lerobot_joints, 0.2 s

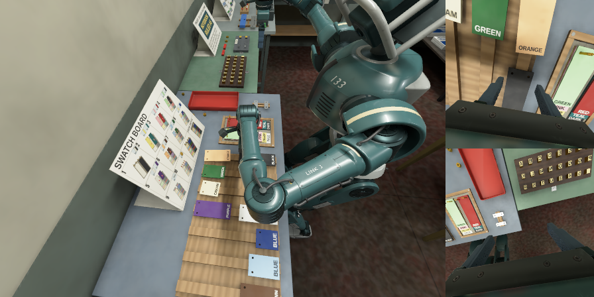R joints 124 80 -92 114 -71 116 -141, 333 -377 1087, 0 0 -100, -1 -100 0, 110. L joints 80 35 -91 118 -100 88 83, 366 93 852, 0 0 -100, -1 -100 0, 66. Torso joints 344. Base. Camera 361 584 1515, 12 -60 -79, -99 -13 -5
{"right_j1.pos": 124.2, "right_j2.pos": 79.8, "right_j3.pos": -92.5, "right_j4.pos": 114.5, "right_j5.pos": -70.5, "right_j6.pos": 115.5, "right_j7.pos": -140.7, "right_grip.pos": 100, "left_j1.pos": 80.0, "left_j2.pos": 34.7, "left_j3.pos": -90.6, "left_j4.pos": 117.7, "left_j5.pos": -100.1, "left_j6.pos": 88.2, "left_j7.pos": 82.9, "left_grip.pos": 60, "t1.pos": 344.3, "forward.pos": 0.0, "left.pos": 0.0, "turn_left.pos": 0.0}

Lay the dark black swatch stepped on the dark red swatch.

{"right_j1.pos": 124.2, "right_j2.pos": 79.8, "right_j3.pos": -92.5, "right_j4.pos": 114.5, "right_j5.pos": -70.6, "right_j6.pos": 115.5, "right_j7.pos": -140.7, "right_grip.pos": 100, "left_j1.pos": 79.5, "left_j2.pos": 34.7, "left_j3.pos": -91.2, "left_j4.pos": 117.5, "left_j5.pos": -100.7, "left_j6.pos": 87.7, "left_j7.pos": 82.7, "left_grip.pos": 60, "t1.pos": 344.8, "forward.pos": -0.1, "left.pos": 0.0, "turn_left.pos": 0.0}
